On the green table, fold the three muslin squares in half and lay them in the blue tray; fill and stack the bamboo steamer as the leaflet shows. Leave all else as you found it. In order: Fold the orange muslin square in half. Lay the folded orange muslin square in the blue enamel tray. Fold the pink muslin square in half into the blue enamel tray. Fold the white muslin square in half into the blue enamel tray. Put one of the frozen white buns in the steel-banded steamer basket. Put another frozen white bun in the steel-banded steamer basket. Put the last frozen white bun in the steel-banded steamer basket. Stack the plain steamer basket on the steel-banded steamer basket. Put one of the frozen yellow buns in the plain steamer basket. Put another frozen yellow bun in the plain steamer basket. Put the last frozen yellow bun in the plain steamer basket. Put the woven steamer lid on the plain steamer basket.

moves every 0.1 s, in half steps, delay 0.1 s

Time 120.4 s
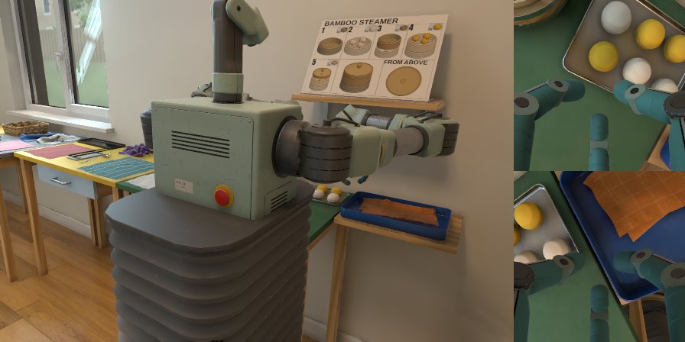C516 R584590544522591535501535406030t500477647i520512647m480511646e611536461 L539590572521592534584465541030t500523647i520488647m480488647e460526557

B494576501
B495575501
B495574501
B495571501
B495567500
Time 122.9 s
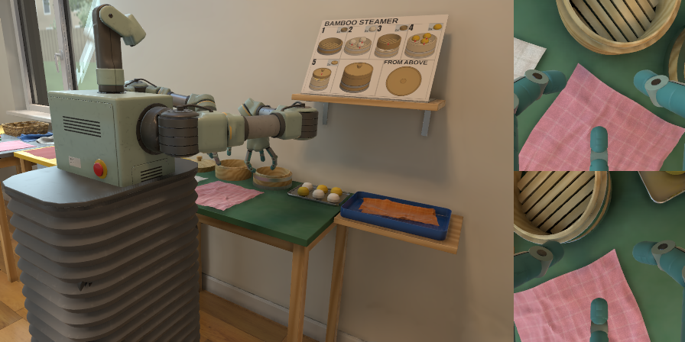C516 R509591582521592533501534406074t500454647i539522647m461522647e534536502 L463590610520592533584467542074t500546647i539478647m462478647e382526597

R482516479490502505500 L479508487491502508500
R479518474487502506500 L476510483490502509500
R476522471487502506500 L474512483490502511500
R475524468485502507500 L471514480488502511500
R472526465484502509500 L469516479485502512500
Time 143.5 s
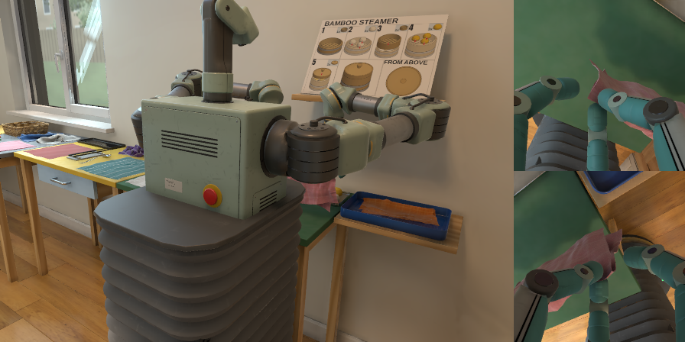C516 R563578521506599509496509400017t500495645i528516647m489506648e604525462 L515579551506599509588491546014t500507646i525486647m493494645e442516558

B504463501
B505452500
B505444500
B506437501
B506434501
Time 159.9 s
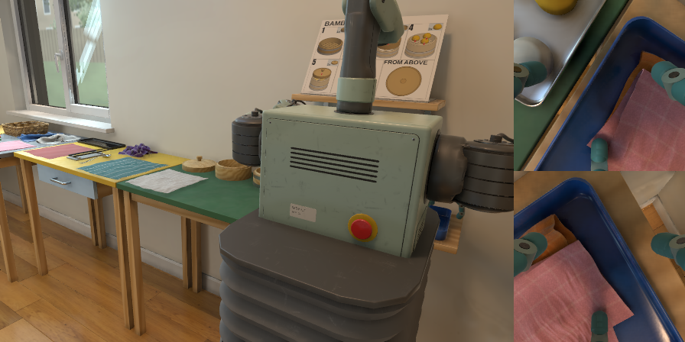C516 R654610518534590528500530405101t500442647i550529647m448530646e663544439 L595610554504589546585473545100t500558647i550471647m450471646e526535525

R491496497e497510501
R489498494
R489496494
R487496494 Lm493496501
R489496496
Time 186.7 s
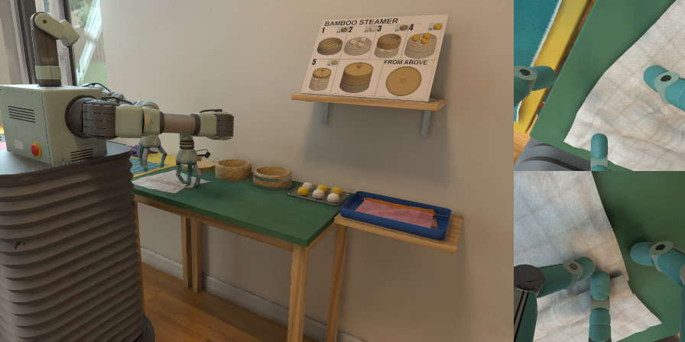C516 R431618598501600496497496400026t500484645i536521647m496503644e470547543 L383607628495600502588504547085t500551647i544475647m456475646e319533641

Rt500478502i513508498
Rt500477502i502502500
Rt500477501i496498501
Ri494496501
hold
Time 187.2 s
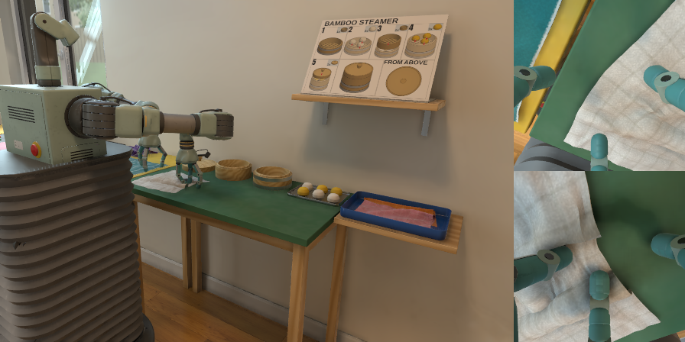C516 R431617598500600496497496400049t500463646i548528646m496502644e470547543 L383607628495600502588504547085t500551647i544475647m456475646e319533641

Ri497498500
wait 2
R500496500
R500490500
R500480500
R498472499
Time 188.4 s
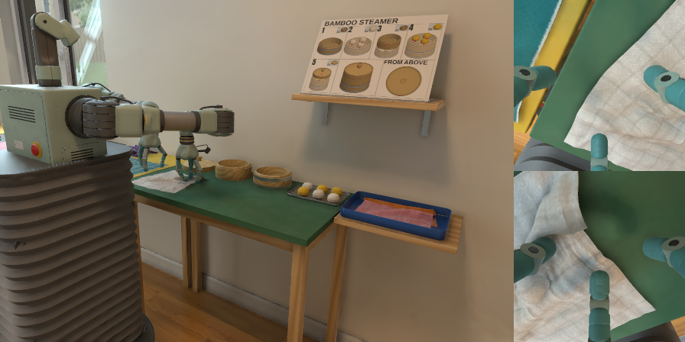C516 R432612599501600496497497400054t500450646i544525647m496502644e471543543 L383607628495600502588504547085t500551647i544475647m456475646e319533641

R499490497
hold
hold
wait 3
R497498501
hold
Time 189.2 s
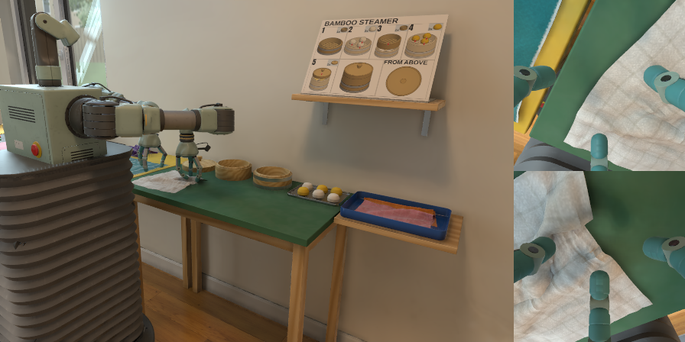C516 R432610598501600496497496400054t500450646i544525647m496502644e471542543 L383607628495600502588504547085t500551647i544475647m456475646e319533641

hold
hold
hold
R504496499498500499500t500502500i498499500m470517503
R513494500496500499500t500499500i501500500m463521503
R525492502494500500500t500499500i501500500m465520501
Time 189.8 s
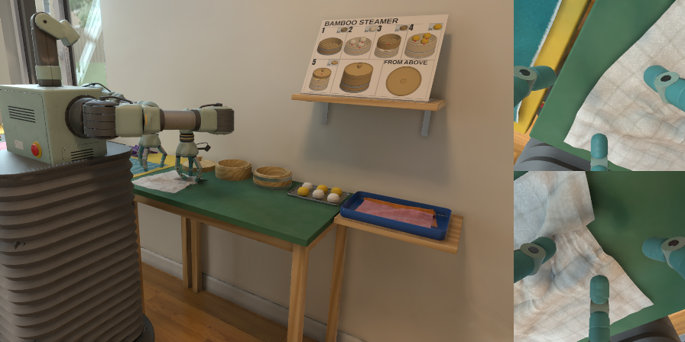C516 R432610599501600496497496400063t500450646i543525647m483510647e471542543 L383607628495600502588504547085t500551647i544475647m456475646e319533641

R537488504490500499500i501501500
R549486506488500498500
R557484507486500497500
R557486507486500497500
R551486507486500497500
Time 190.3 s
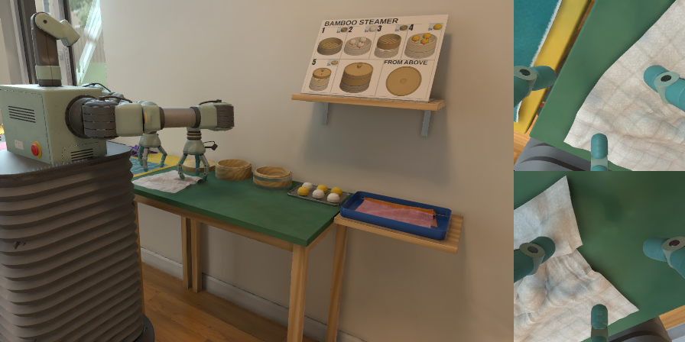C516 R440609600502599489497489401085t500449646i544525647m456525647e470539544 L383607628495600502588504547085t500551647i544475647m456475646e319533641

R540488505488500498500
R530490504
R518492502
R511494499498500499500
hold
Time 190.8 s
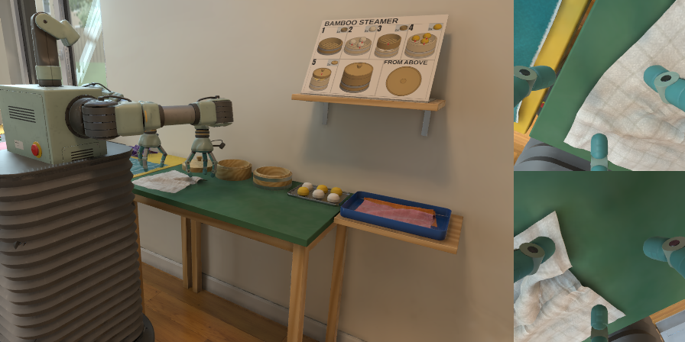C516 R447607601502598483497483402086t500449646i544526647m456526647e469536546 L383607628495600502588504547085t500551647i544475647m456475646e319533641

hold
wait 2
R496504499
R494510498
R492518497503500499500
R492524499
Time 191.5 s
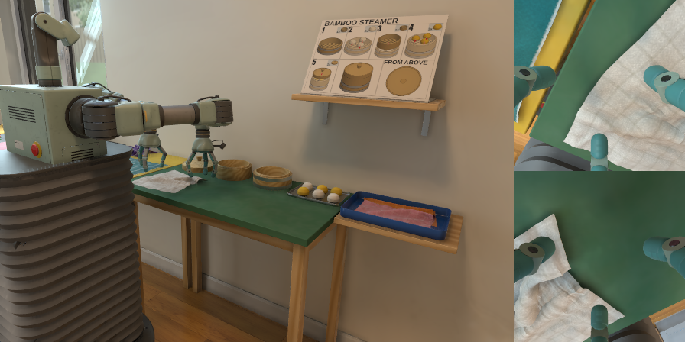C516 R447607601503598482497482402086t500449646i544526647m456526647e469536546 L383607628495600502588504547085t500551647i544475647m456475646e319533641

R490528499504500499500
R490528499
R490526499504500501500
R494520498
R496516499
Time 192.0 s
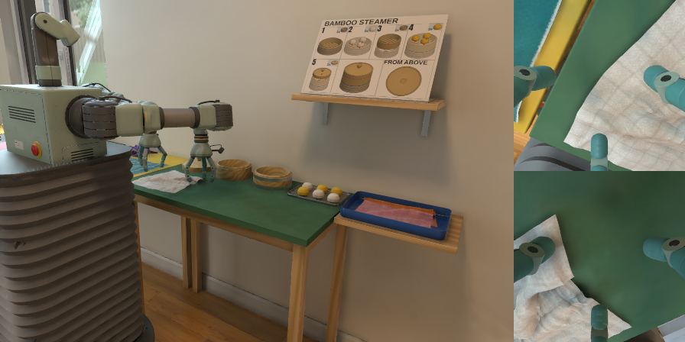C516 R446613601503599484497484401086t500449646i544526647m456526647e469540546 L383607628495600502588504547085t500551647i544475647m456475646e319533641

R498512499
R498510499
R499506497
R499504497
R499502497
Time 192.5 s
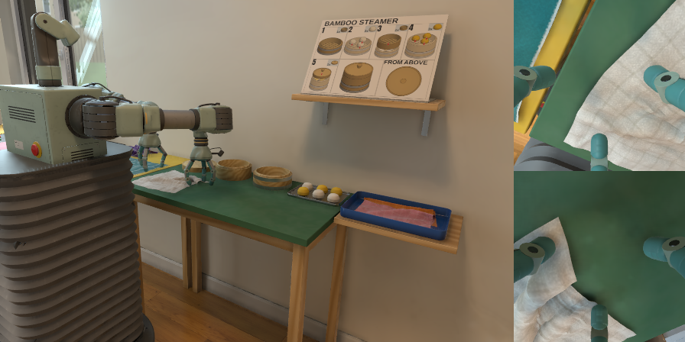C516 R445616601502599485497485401085t500449646i544526647m456526647e469542546 L383607628495600502588504547085t500551647i544475647m456475646e319533641

R500502500
R503502503
R506502506
R509500510
R511500512t500497501
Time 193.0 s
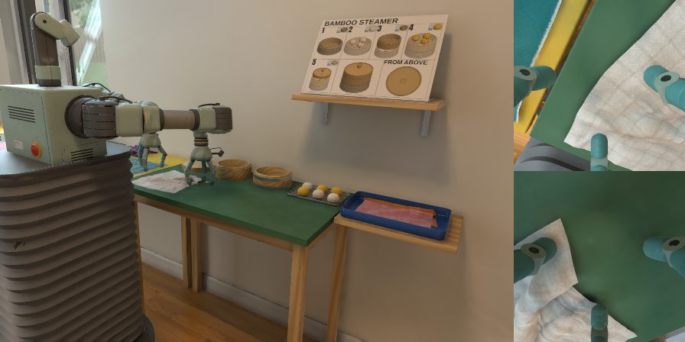C516 R446616602502599485497485401084t500451646i544526647m456526647e469542546 L383607628495600502588504547085t500551647i544475647m456475646e319533641

R512500515t500496501
R514500515t500495501
R514500515t500494501
R514502515t500493501
R512502515t500493500
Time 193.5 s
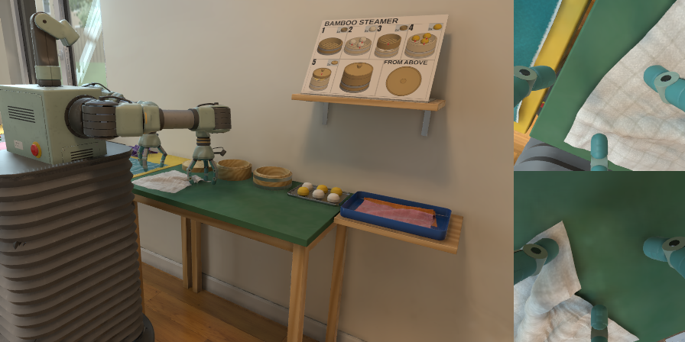C516 R448616605502599485497485401084t500452647i544526647m456526647e468542548 L383607628495600502588504547085t500551647i544475647m456475646e319533641

R512502515t500493500
R513502513t500492500
R511502512
R509502510
Rt500493500
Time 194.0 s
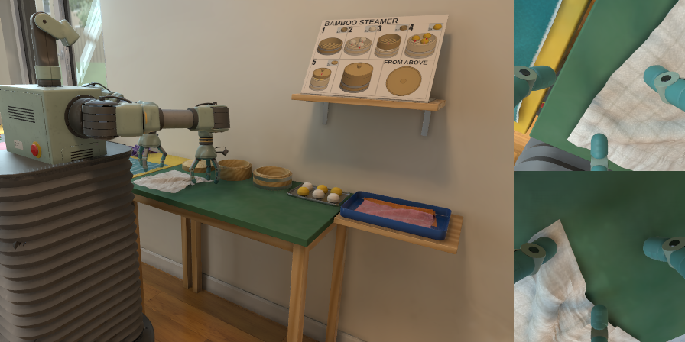C516 R450616607502599485497485401085t500450647i544526647m456526647e466542549 L383607628495600502588504547085t500551647i544475647m456475646e319533641

R505502504t500492500
hold
hold
hold
R501492498
R499480497
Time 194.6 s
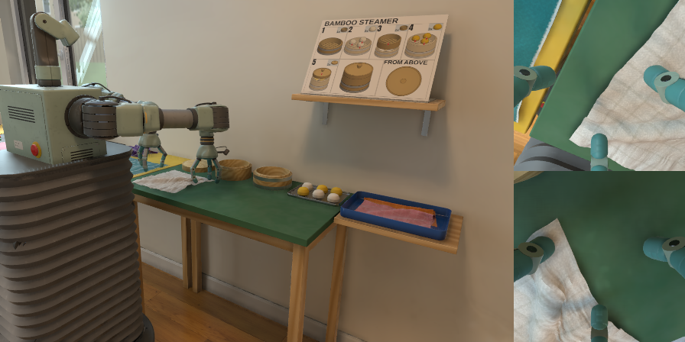C516 R451616608502599485497485401086t500449646i544526647m456526647e466542550 L383607628495600502588504547085t500551647i544475647m456475646e319533641

R494466492501500498500
R486454480503500497500t500502500
R470460458508500494500t500505500
R456472438513500492500t500506500
R444486424518500491500e539508441 Le504502499
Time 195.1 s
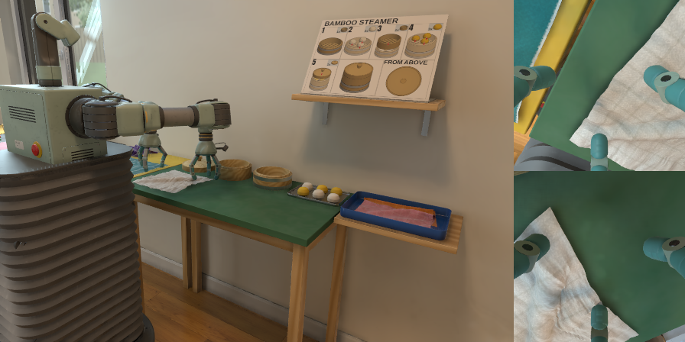C516 R449610607504599487497487401088t500445647i544526647m456526647e468538548 L383607628495600502588504547085t500551647i544475647m456475646e319533641

R440492416518500491500
R436496415518500491500
R438502415518500491500
R445514426515500493500
R457524441
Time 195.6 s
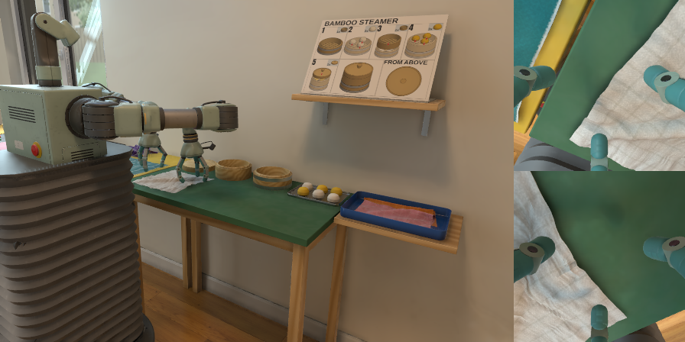C516 R439609592510599498496499400086t500449647i544526647m456526647e474539537 L383607628495600502588504547085t500551647i544475647m456475646e319533641

R470530458
R480530472
R487524483
R492518491
R496512494
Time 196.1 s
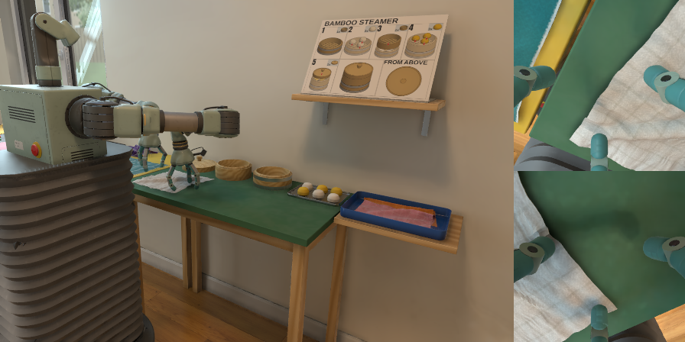C516 R433614584512599503496503400086t500449647i544526647m456526647e476543534 L383607628495600502588504547085t500551647i544475647m456475646e319533641

R499508497
hold
hold
R499502497
R496502492
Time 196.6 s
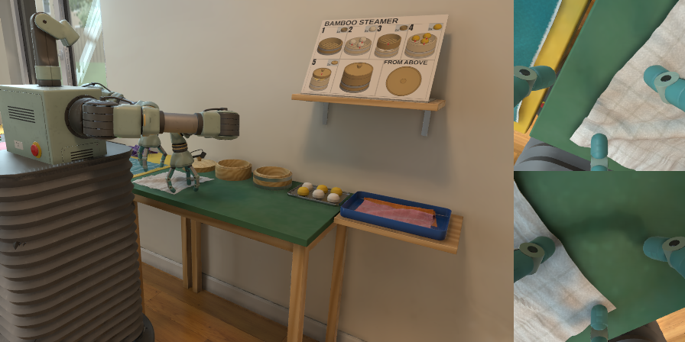C516 R433616583511599502496503400085t500449647i544526647m456525646e476545534 L383607628495600502588504547085t500551647i544475647m456475646e319533641

R495502490
R493502485
R491502482m498502501
R492502480501500498500
R492502480m496506501
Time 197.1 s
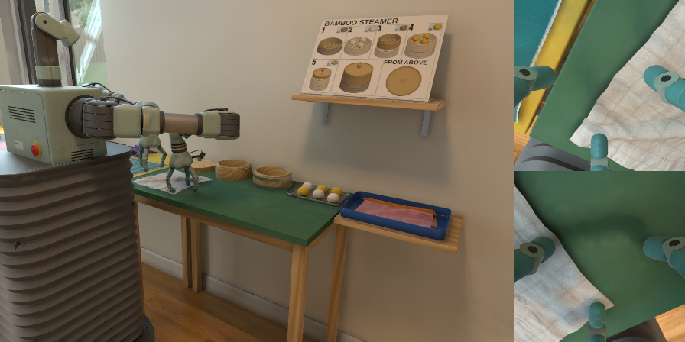C516 R432616582511599503496503400083t500449647i544526647m459521646e476545533 L383607628495600502588504547085t500551647i544475647m456475646e319533641

R492502480m495507501
R492502480m494509501
R493502483
Rm493510501
Rm492510501
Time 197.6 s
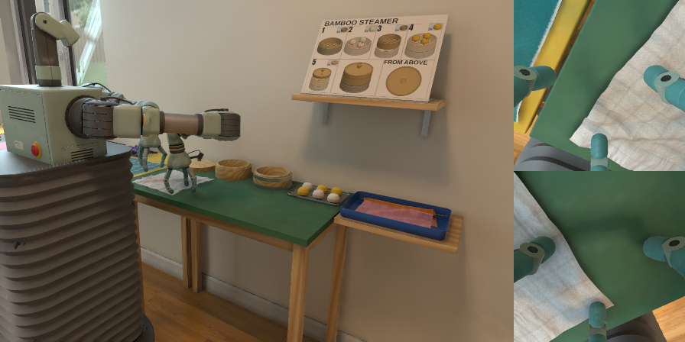C516 R431616579511599503496504400083t500449647i544526647m459522646e476545532 L383607628495600502588504547085t500551647i544475647m456475646e319533641

Rm492511500
Rm491511500
Rm491511500
Rm491510500
Rm491510500
hold
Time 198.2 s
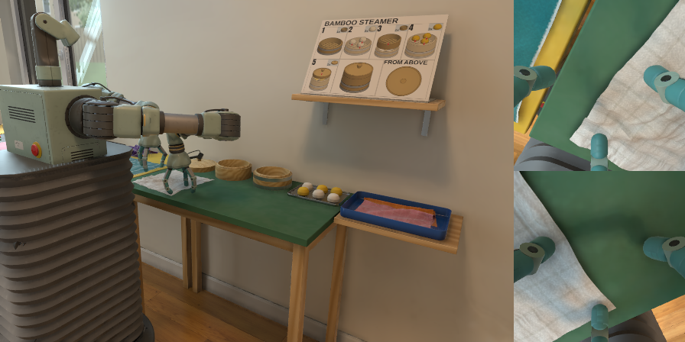C516 R431616579511599503496504400085t500449647i544526647m457526646e477545532 L383607628495600502588504547085t500551647i544475647m456475646e319533641

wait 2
Rm491508500
R498500493
R498494493m491507501
R497486497
R502480507497500501500
R507476523m497502500
R513480542496502507500m505495499
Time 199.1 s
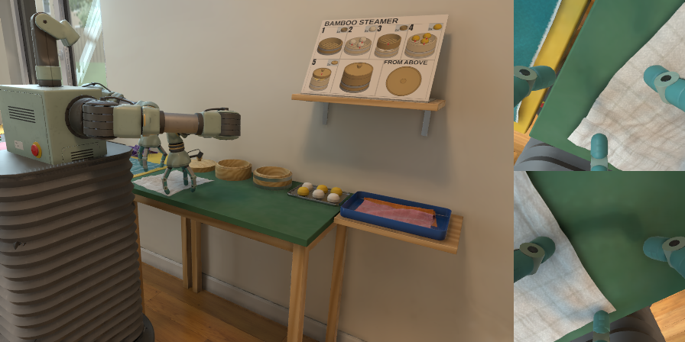C516 R431614579511599502496503400093t500449647i544526647m448533647e476544532 L383607628495600502588504547085t500551647i544475647m456475646e319533641

R517488556495502509500m507493499
R520496566494502511500m507494499
R522500567494502511500
R520508558495502509500
R516514546
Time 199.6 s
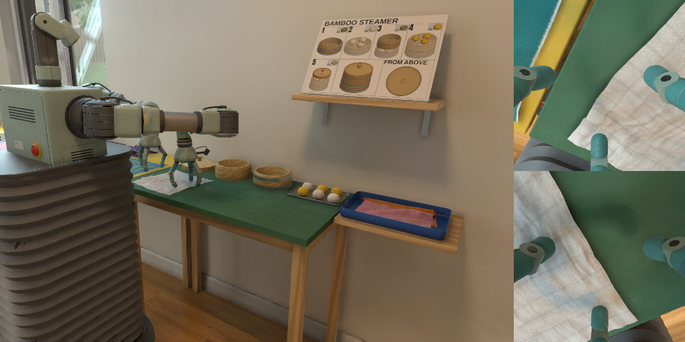C516 R434613590505600498495498400086t500449647i544526647m456526646e475543536 L383607628495600502588504547085t500551647i544475647m456475646e319533641

R513520530499500504500
R509518518
R504516508
R501510503
R498508499
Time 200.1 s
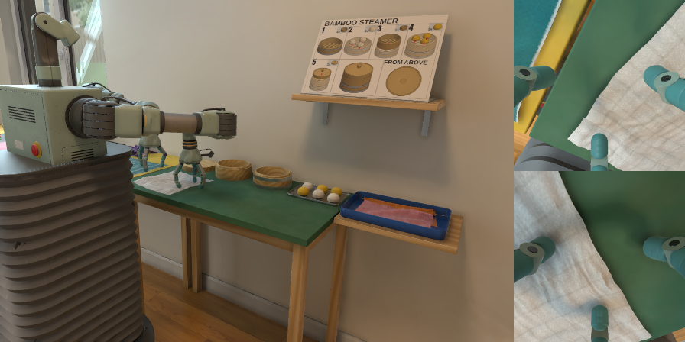C516 R436617595503600497495497400086t500449647i544526647m456526646e473545539 L383607628495600502588504547085t500551647i544475647m456475646e319533641

R498504499
R498502499
hold
Rm500499501
Rt500499500
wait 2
Rt500515500i487492500m513492500
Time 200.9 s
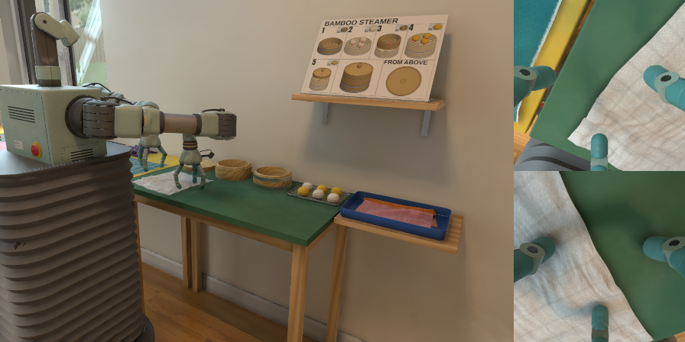C516 R436617595502600497495497400085t500449646i544526647m456526646e473546539 L383607628495600502588504547085t500551647i544475647m456475646e319533641

Rt500521500i486492500
R499504497t500520500i486492500m513491500
Rm513492500
Rm510493500
R501504496
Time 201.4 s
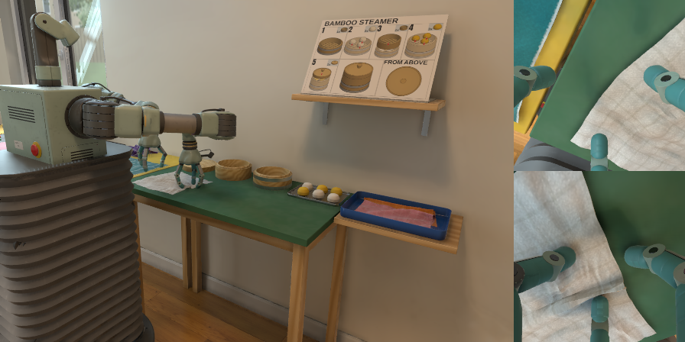C516 R436617596502600497495498400052t500469647i529517647m467519647e473546539 L383607628495600502588504547085t500551647i544475647m456475646e319533641

hold
hold
hold
hold
R504504499499502497500
hold
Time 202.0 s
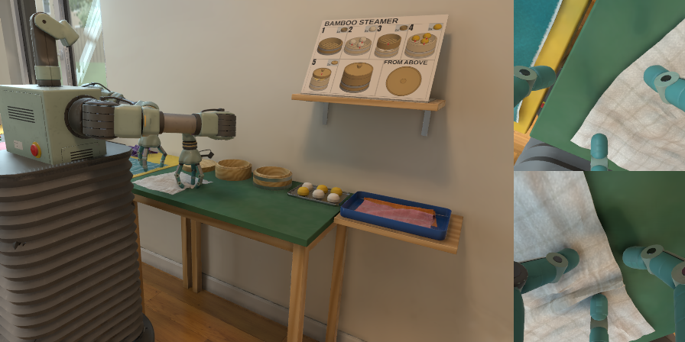C516 R435617595502600497495497400049t500471647i528516647m468518648e473546539 L383607628495600502588504547085t500551647i544475647m456475646e319533641

hold
R504504499501500498500
hold
R505504498501500498500
hold
Rt500510500m508495499
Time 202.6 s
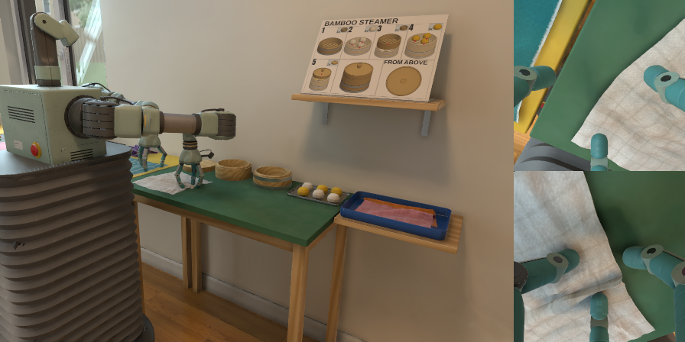C516 R436617595501600496495496400048t500471647i528516647m469518648e473546540 L383607628495600502588504547085t500551647i544475647m456475646e319533641

Rt500513501m509495501
Rt500514500m509495501
R500504494t500517498m510495500
Rt500515497m512494499
Rm513494498
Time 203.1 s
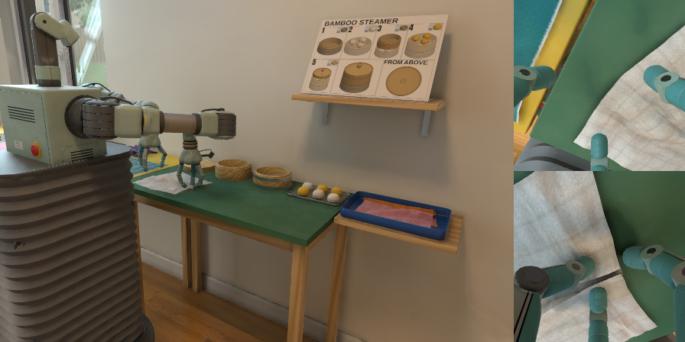C516 R436617595502600496495496400030t500490647i528516647m476512649e473546539 L383607628495600502588504547085t500551647i544475647m456475646e319533641

Rm514494497
Rm514493496
Rm514493496
Rm512494496
hold
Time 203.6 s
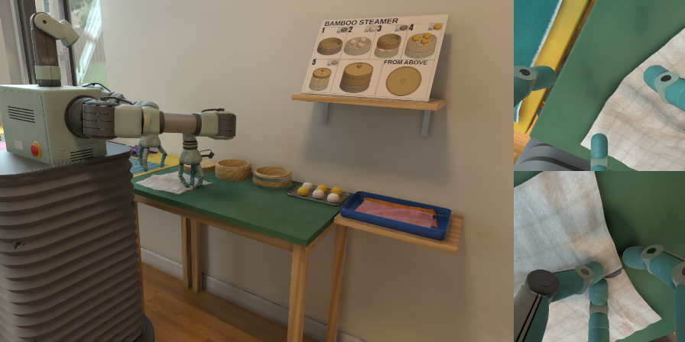C516 R436617595501600496495496400018t500496645i528516647m487507647e473546540 L383607628495600502588504547085t500551647i544475647m456475646e319533641

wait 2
R503500499
R503498499
R500494500
R497488501
R493480502
R490474503
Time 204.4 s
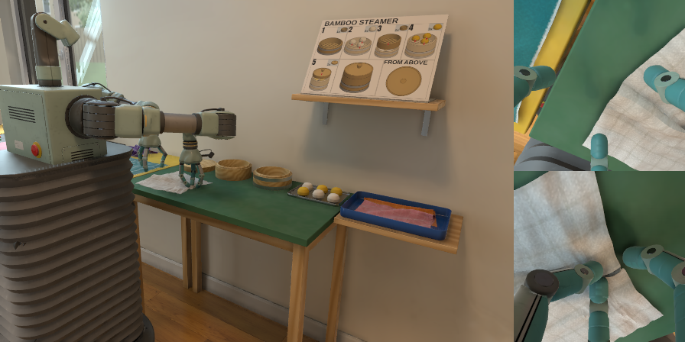C516 R436617596502600496495496400017t500495646i528516647m489506648e472545540 L384607628495600502588504547085t500551647i544475647m456475646e319533641

R488474504
R485474506
R485478507
R485480507
R487486506
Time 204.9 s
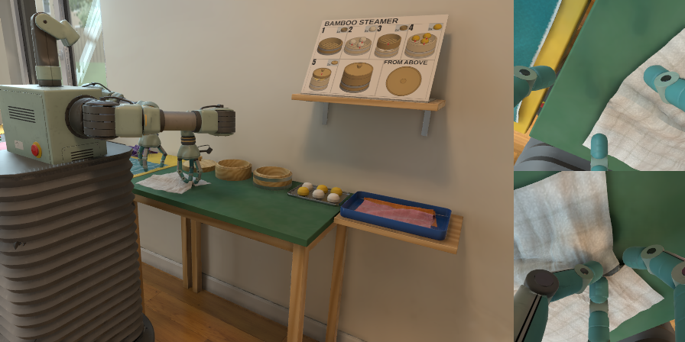C516 R434612597502600496495496400017t500495646i528516647m489506648e472543541 L383607628495600502588504547085t500551647i544475647m456475646e319533641

R490488503
hold
hold
R498496499
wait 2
Li487508501m513508501
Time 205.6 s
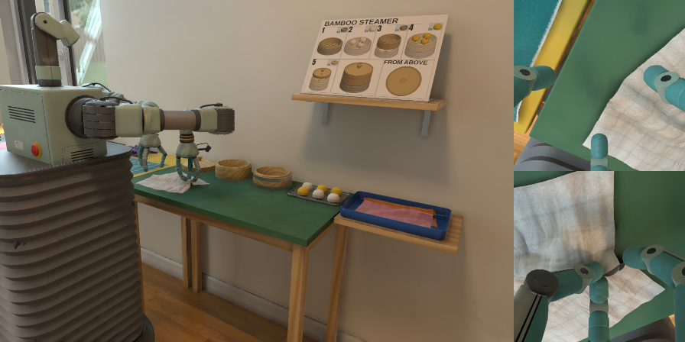C516 R432611598502600496495496400017t500495646i528516647m489506648e471542543 L383607628495600502588504547085t500551647i544475647m456475646e319533641

Li491505503m508505503
Li491505503m509505503
Li490506502m510505502
Li488507500m512507500
Li487508499m513508499
